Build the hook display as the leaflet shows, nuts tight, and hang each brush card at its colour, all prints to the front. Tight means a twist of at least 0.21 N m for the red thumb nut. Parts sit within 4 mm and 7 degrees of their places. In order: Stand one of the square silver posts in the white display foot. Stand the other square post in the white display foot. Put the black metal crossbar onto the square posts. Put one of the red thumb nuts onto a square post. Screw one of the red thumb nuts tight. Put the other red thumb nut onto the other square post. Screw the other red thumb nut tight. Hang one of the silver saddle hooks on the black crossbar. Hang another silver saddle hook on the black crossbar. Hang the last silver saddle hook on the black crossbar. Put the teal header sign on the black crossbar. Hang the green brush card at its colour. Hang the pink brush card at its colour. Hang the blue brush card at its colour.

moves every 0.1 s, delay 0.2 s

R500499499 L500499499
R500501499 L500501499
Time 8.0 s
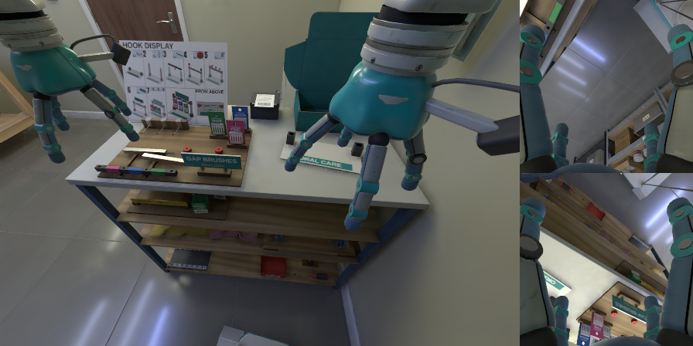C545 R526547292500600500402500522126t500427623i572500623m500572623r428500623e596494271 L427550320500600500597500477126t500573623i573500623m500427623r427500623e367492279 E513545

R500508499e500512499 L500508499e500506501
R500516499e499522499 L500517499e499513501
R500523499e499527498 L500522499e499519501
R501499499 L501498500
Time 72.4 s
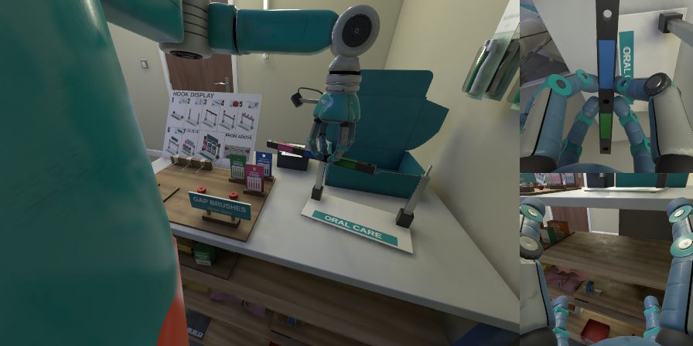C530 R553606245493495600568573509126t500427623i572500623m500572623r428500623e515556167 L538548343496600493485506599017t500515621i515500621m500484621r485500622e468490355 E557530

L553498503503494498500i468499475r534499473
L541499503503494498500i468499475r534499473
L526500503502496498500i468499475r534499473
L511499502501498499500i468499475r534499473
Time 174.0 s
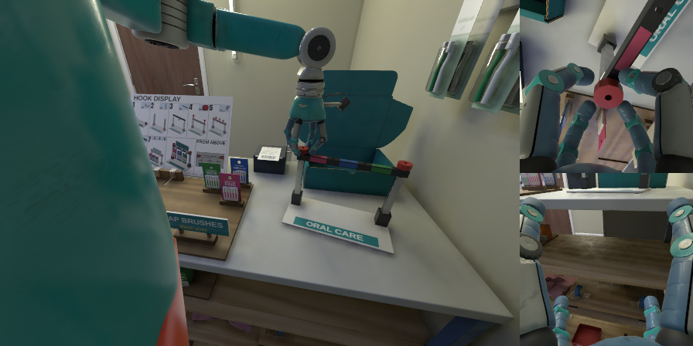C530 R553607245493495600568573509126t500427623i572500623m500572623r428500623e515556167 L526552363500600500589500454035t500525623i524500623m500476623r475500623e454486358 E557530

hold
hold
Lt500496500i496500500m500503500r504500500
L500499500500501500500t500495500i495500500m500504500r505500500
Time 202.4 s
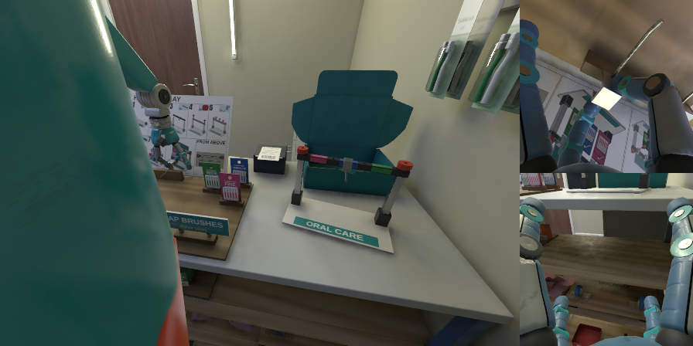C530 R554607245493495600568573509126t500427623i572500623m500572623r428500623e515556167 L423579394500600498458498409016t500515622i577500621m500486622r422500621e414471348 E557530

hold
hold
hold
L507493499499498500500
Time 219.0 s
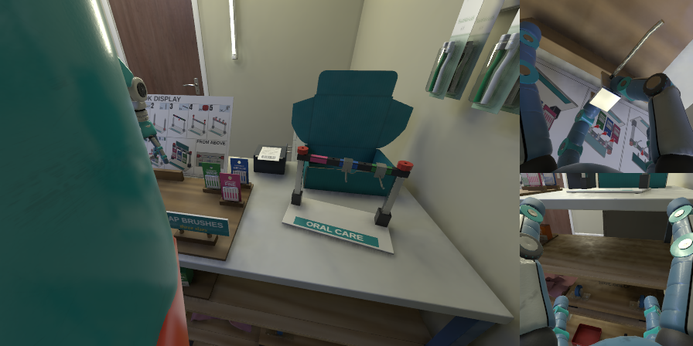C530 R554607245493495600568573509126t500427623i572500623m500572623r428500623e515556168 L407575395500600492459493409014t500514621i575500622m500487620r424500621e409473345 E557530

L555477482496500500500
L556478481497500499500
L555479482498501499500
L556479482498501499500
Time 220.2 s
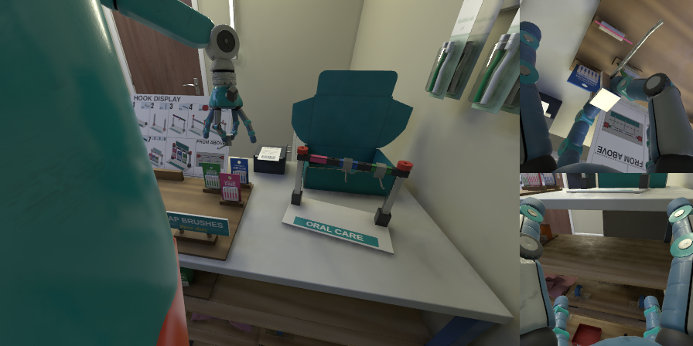C530 R554607245493495600568573509126t500427623i572500623m500572623r428500623e515556167 L480548371501599483456485411014t500514621i575500622m500487620r424500621e419469350 E557530

L558490482502502500500
L559495482502502500500e548523509
L559499482503502500500e553519506
L554506485505503500500
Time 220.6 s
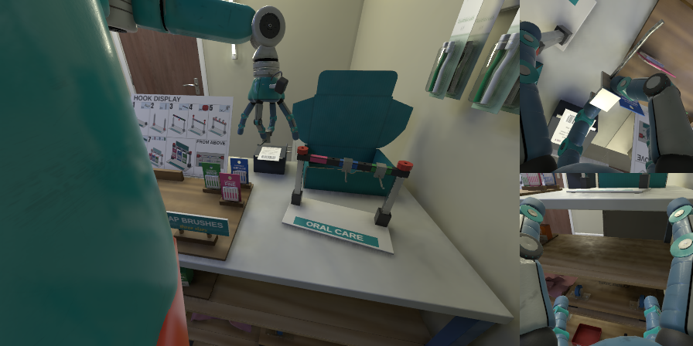C530 R553607245493495600568573509126t500427623i572500623m500572623r428500623e515556167 L505543364501599486453488413014t500514621i575500622m500487620r424500621e435481356 E557530

L548513489506504500500
L535515493505503500500
L521512496504502500500
L509506499
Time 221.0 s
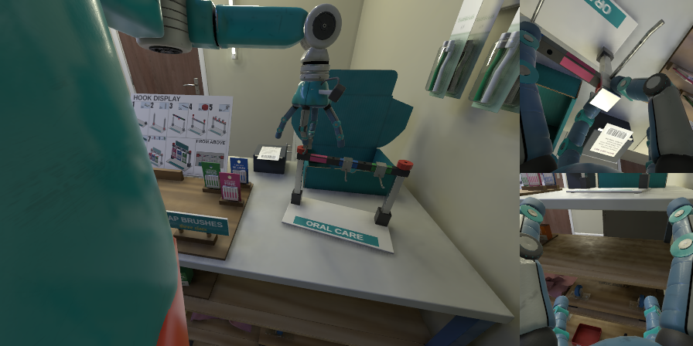C530 R553606245493495600568573509126t500427623i572500623m500572623r428500623e515556167 L529546358499600492449493414014t500514621i575500622m500487620r424500621e457489357 E557530

hold
hold
hold
hold
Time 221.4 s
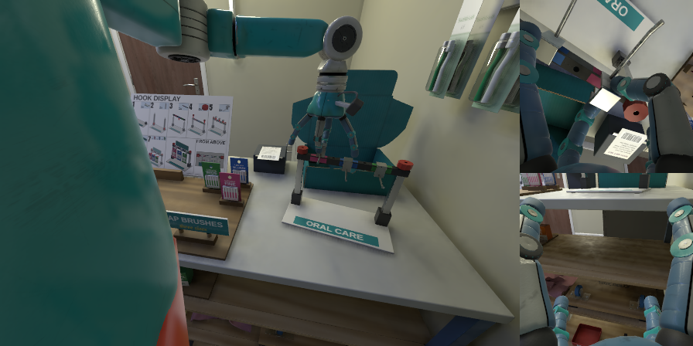C530 R553606245493495600568573509126t500427623i572500623m500572623r428500623e515556167 L535549357499600496448496415014t500514621i575500622m500487620r424500621e463491356 E557530

hold
hold
hold
Li512500493m500530478r488500493
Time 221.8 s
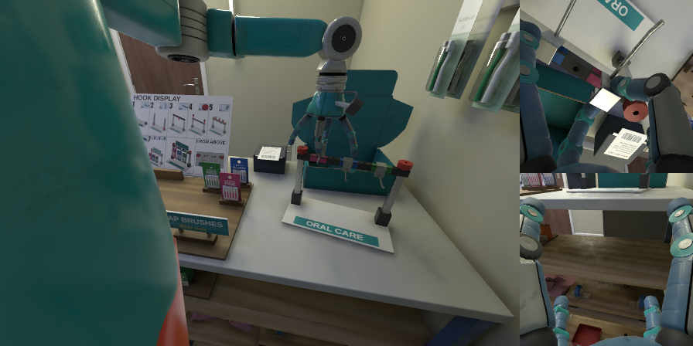C530 R553606245493495600568573509126t500427623i572500623m500572623r428500623e515556167 L535549357499600496448496415014t500514621i575500622m500487620r424500621e463491356 E557530

Li516500491r484500491
L499498500i515500490r485500490
Lt500478485i513500490r487500490
Li509500492r495500495
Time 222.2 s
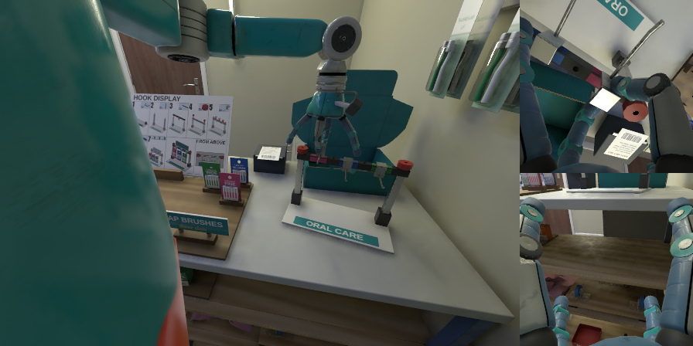C530 R553606245493495600568573509126t500427623i572500623m500572623r428500623e515556167 L535549357499600496448496415015t500514621i587500616m500486621r411500615e463491356 E557530

Li507500494r495500495
Lr495500495
hold
hold
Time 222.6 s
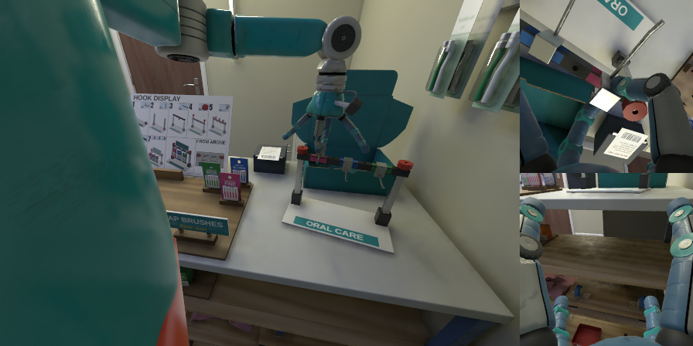C530 R553606245493495600568573509126t500427623i572500623m500572623r428500623e515556167 L535549357499600496448496415015t500514621i597500607m500486621r406500611e463491356 E557530

L498503501501500501500
L497506502502501501500
L498507503
L500506503
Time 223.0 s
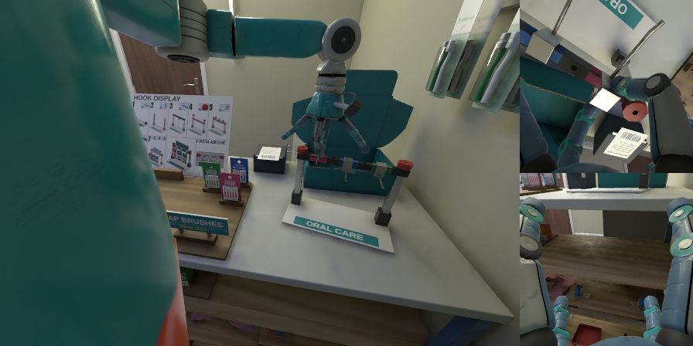C530 R553606245493495600568573509126t500427623i572500623m500572623r428500623e515556167 L534550358498600497448496415015t500514621i598500606m500486621r404500609e463491356 E557530

L500507503
L500508501
L500508500
L500507499
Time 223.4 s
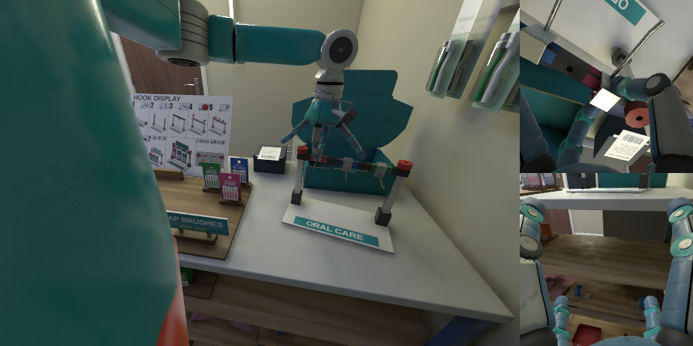C530 R553606245493495600568573509126t500427623i572500623m500572623r428500623e515556167 L534554359498600497447497415015t500514621i598500606m500486621r404500609e463493356 E557530

L499504499
hold
hold
Lt500483490m500524485
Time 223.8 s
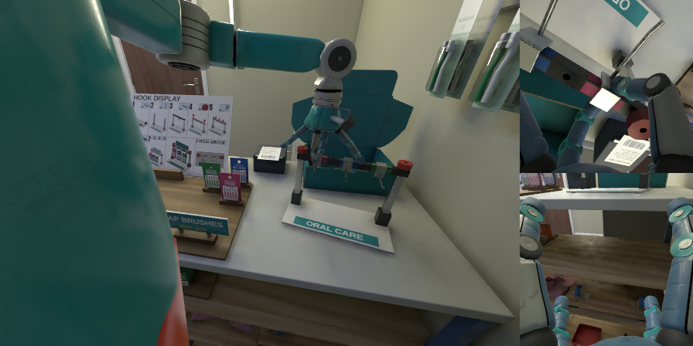C530 R553606245493495600568573509126t500427623i572500623m500572623r428500623e515556167 L534557359498600497447497415015t500514621i598500606m500486621r404500609e463494355 E557530

Lt500494497m500509496r499500499
Lt500501500m500499500r499500500
Lt500502500m500498500
Lt500503500m500497500
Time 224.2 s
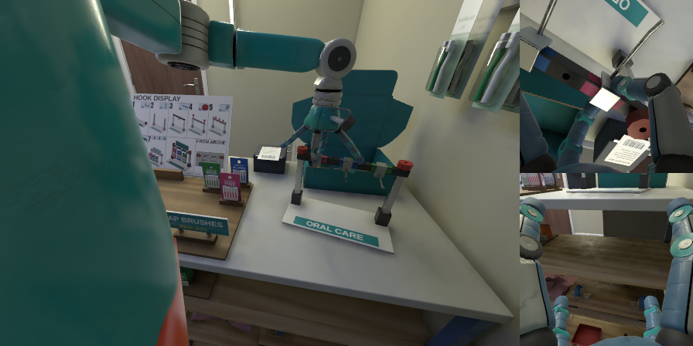C530 R553606245493495600568573509126t500427623i572500623m500572623r428500623e515556167 L534557359498600497447497415016t500515622i598500606m500486621r404500609e463494355 E557530

Lt500503500m500497500r501500501
Lr502500502
Lt500502500i499500501m500497500r501500501
L500497499t500503501m500496501r499500499
L500491499t500503501i499500502m500496501
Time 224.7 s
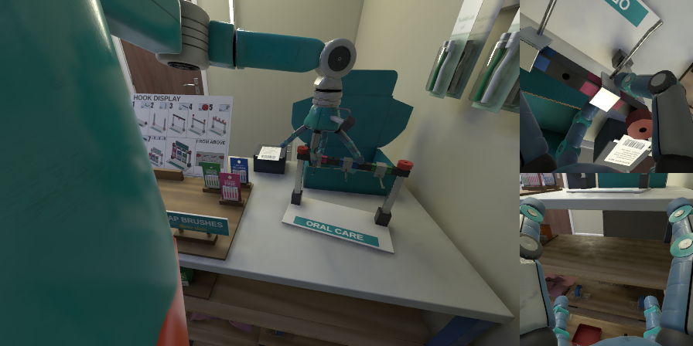C530 R553606245493495600568573509126t500427623i572500623m500572623r428500623e515556167 L534557359498600497447497415024t500520622i598500606m500482621r405500610e463494355 E557530

L500484500t500503501m500496502
L499480500
L499481499i499500501
L500488499
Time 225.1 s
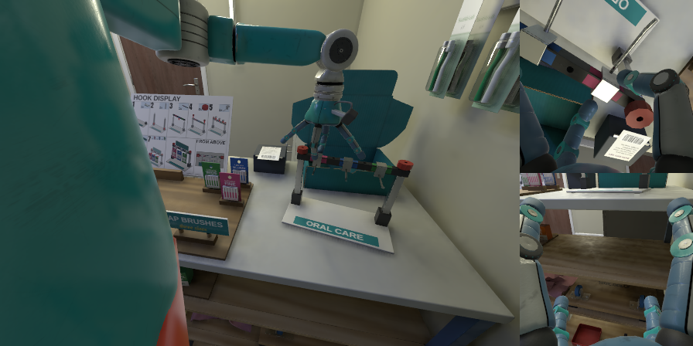C530 R553606245493495600568573509126t500427623i572500623m500572623r428500623e515556167 L534552359499600497447497415032t500523623i597500607m500478623r404500608e463493356 E557530

L500495500
hold
hold
Lt500501500m500499500
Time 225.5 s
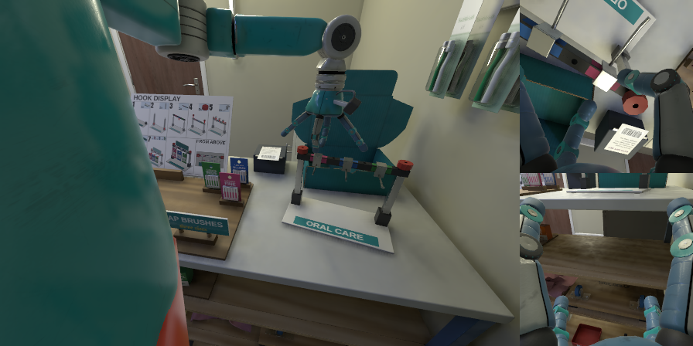C530 R553606245493495600568573509126t500427623i572500623m500572623r428500623e515556167 L534549359498600497447497415033t500523623i597500608m500477623r404500608e463491356 E557530

Lt500507503i496500503m500493502r503500503
Lt500522504i489500508m500477504r511500508
Lt500537502i482500512m500461502r519500512
Lt500538499i480500512m500459498r520500512
Lt500528496m500470496r514500508
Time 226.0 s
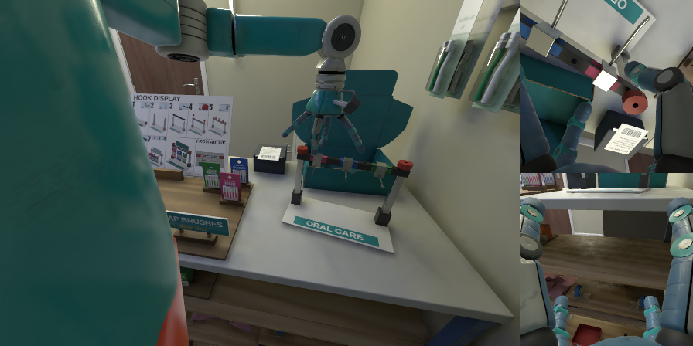C530 R553606245493495600568573509126t500427623i572500623m500572623r428500623e515556167 L534549359498600497447497415060t500537627i590500613m500464627r410500613e463491356 E557530

Lt500516496r508500504
Lm500494498
Lt500503499
L498498499t500495500i495500500m500504499r505500500
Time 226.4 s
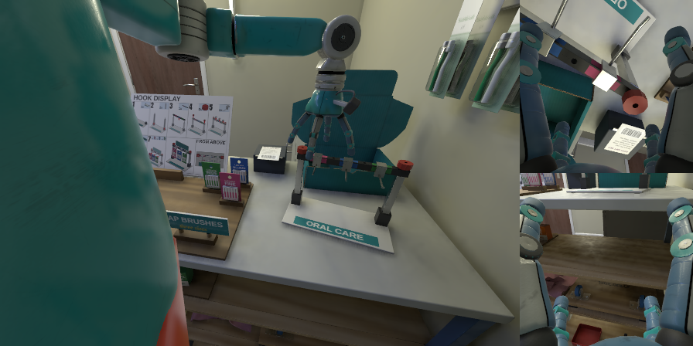C530 R553606245493495600568573509126t500427623i572500623m500572623r428500623e515556167 L534549359498600497447497415126t500572623i574500623m500428624r426500623e463491356 E557530

L493494496501495498500t500487500i488500500m500512499r512500500
L484490492501489495500t500488500i488500500r512500500
L470487486502482493500t500490500i489500500m500511500r511500500
L457488480502477492500t500493500i489500500m500512500r511500500
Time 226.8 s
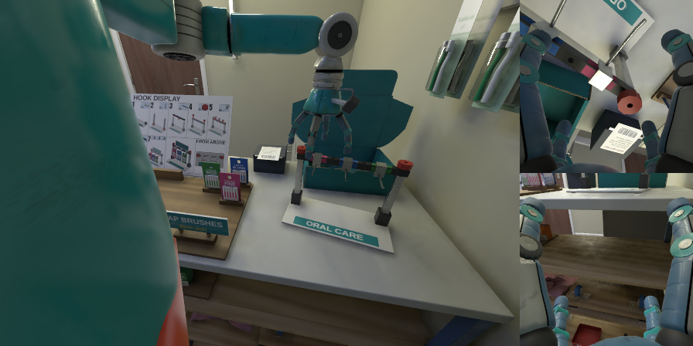C530 R553606245493495600568573509126t500427623i572500623m500572623r428500623e515556167 L531547357502600498454500411111t500563623i563500623m500438623r438500623e457490357 E557530

L449495477501476492500t500494500i489500500m500512500r511500500e440477497
L445504476499476494500t500495500i489500500m500511500r511500500e442473492
L445511477498477496500t500495500i489500500m500512500r511500500e448471488
L445516477498479498500t500493500i489500500m500512500r512500500
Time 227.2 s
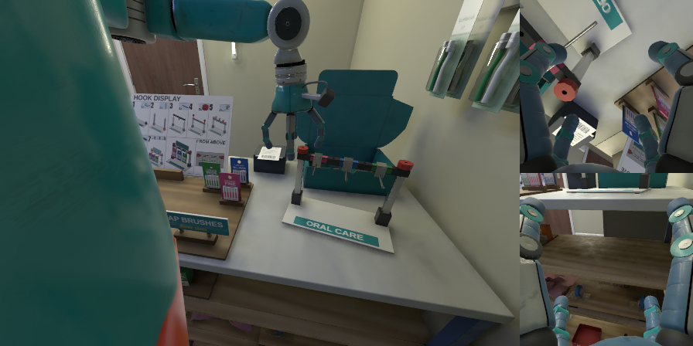C530 R553606245493495600568573509126t500427623i572500623m500572623r428500623e515556168 L511545348513599503487505401090t500554623i550500623m500451623r450500623e433481356 E557530

L446520478497480499500t500492500i488500500m500512500r512500500
L448523480497480501500t500491500i488500500m500512500r512500500
L448525480497480503500t500491500i488500500m500512500r512500500
L449526480496480504500t500489500i487500500m500512500r513500500
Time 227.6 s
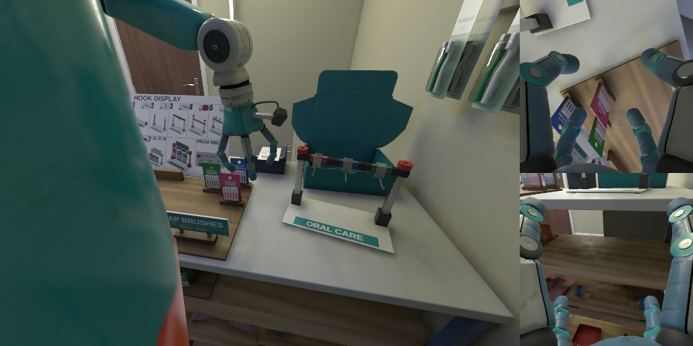C530 R554607245493495600568573509126t500427623i572500623m500572623r428500623e515556168 L490553339514599504515501401071t500547623i539500624m500462623r462500624e419471351 E557530

L451526482496480506500t500488500i487500500m500513500r513500500
L455526483497481507500t500488500i487500500m500511500r512500500
L467520487498485506500t500487499i494500499m500506499r506500499
L479512492498490505500t500487499i495500499m500504499r505500499
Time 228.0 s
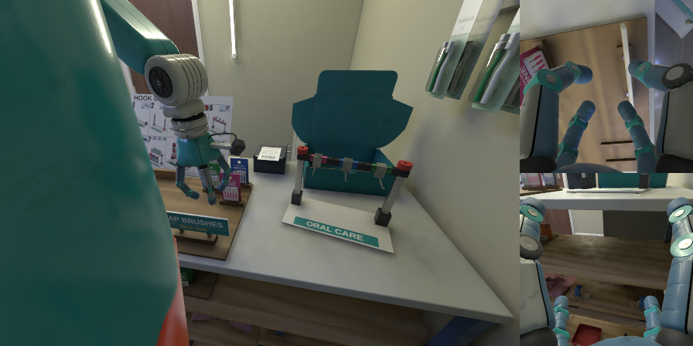C530 R554607245493495600568573509126t500427623i572500623m500572623r428500623e515556168 L466566330505600501547499412040t500532624i523500624m500478624r478500624e412464346 E557530

L490505497499495503500t500496499i493500498m500507498r507500498
Lt500490495i480500491m500519491r520500491
Lt500497500i499500500m500501500r501500500
L500499500t500490496i490500494m500510494r510500494
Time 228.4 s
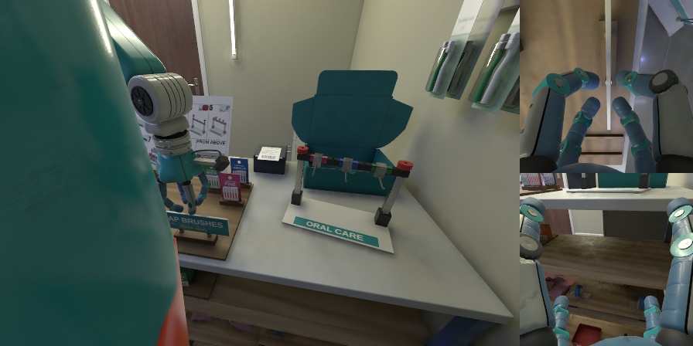C530 R554607245493495600568573509126t500427623i572500623m500572623r428500623e515556167 L460569328500600500556500417024t500522622i516500622m500484622r484500622e411465346 E557530

Lt500503503i509500504m500491504r491500504
Lt500499500i499500500m500501500r501500500
Lt500494497i490500495m500510495r510500495
L501499499t500501501i506500502m500494502r494500502
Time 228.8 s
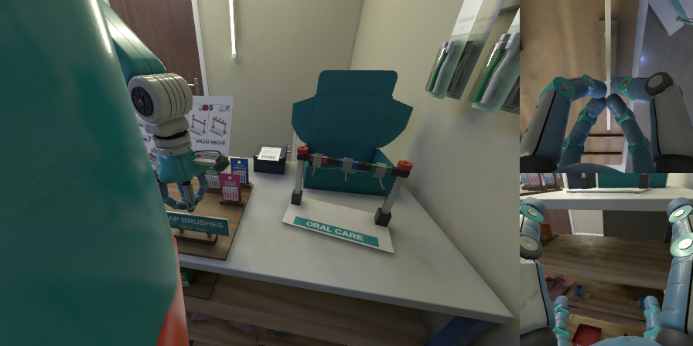C530 R554607245493495600568573509126t500427623i572500623m500572623r428500623e515556167 L460569328500600500556500417016t500517622i512500621m500488621r488500621e411465346 E557530

hold
L500499500m500491504
Li505500502
Lr498500501
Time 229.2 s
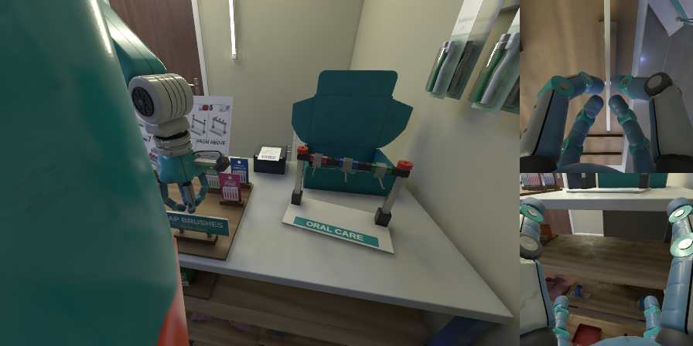C530 R554607245493495600568573509126t500427623i572500623m500572623r428500623e515556167 L460569327500600500556500417018t500517622i514500622m500485622r486500622e411466346 E557530

L499501500
L499506499499499500500
L500511498
L500514499
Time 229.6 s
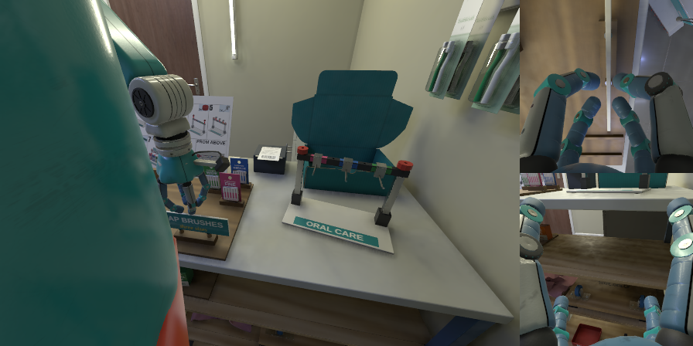C530 R553607245493495600568573509126t500427623i572500623m500572623r428500623e515556168 L460570328500600499556500417022t500518623i517500623m500483623r482500623e411466346 E557530

L500513500
L500509499
L500505500
L499501500
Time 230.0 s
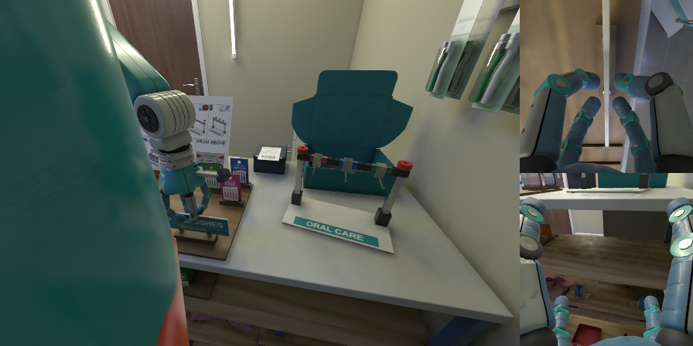C530 R554607245493495600568573509126t500427623i572500623m500572623r428500623e515556167 L460576327500600499556499417022t500518623i517500623m500483623r482500623e411472346 E557530

hold
hold
hold
Lt500496500i495500500m500504500r505500500
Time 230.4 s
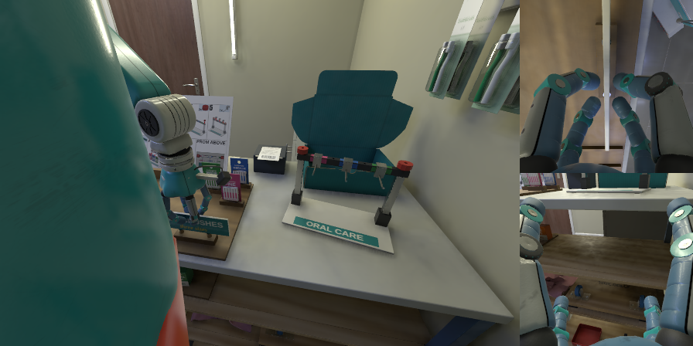C530 R554607245493495600568573509126t500427623i572500623m500572623r428500623e515556167 L460577327500600499556499417022t500518623i517500623m500483623r482500623e410474347 E557530

hold
Lt500496500i495500500m500505500r505500500
Lt500496500i495500500m500505500r505500500
Lt500496500i495500500m500505500r505500500
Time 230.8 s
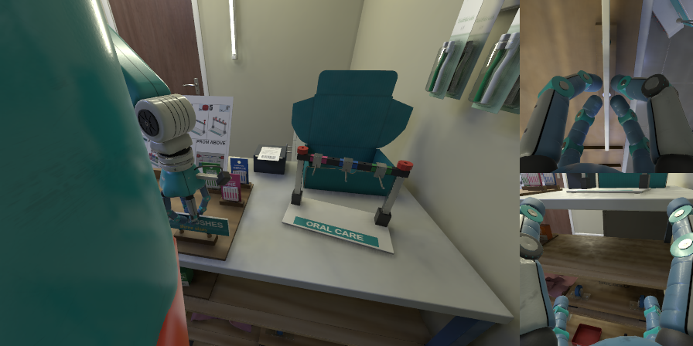C530 R554607245493495600568573509126t500427623i572500623m500572623r428500623e515556167 L460577327500600499556499417014t500514623i513500623m500486623r486500623e410474347 E557530

Lt500496501i495500500m500505500r506500500
Lt500499500i498500499m500502499r502500499
Lt500490494i483500490m500516490r517500490
Lt500480485i470500476m500529477r530500476
Lt500475479i464500466m500535467r536500466
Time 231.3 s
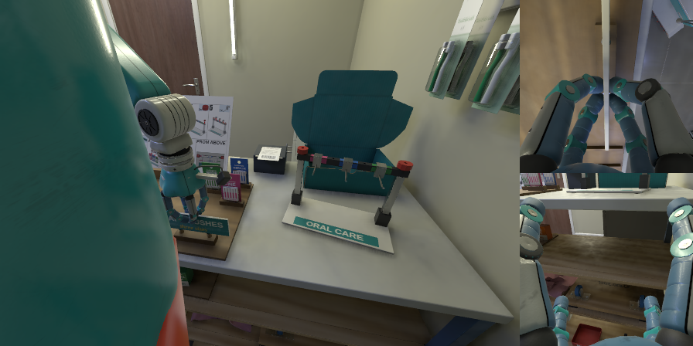C530 R554607245493495600568573509126t500427623i572500623m500572623r428500623e515556168 L460577327500600499556499417009t500511624i511500624m500489624r489500625e410474347 E557530

L500497500t500477481i466500468m500534469
L500493499t500478483r535500468
L500488499i466500469
L500483499
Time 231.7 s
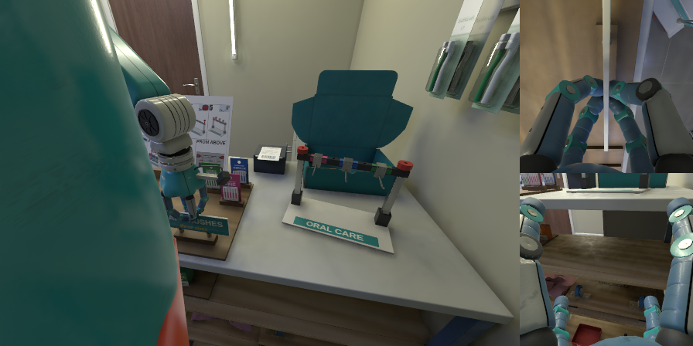C530 R554607245493495600568573509126t500427623i572500623m500572623r428500623e515556167 L460576327500600499556499417004t500508621i509500622m500491622r491500623e411473346 E557530

L500483499
L500486500
L500491501
hold
